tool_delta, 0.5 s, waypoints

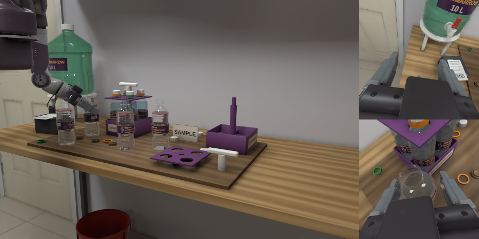R -351 193 1159, 75 58 32, 39 1 -92, 80. L -829 46 1245, 44 42 80, 88 -1 -48, 80. Base. Camera 315, 0 20 98, 100 0 0

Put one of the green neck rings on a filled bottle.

R501500477 L500500501 B500500500
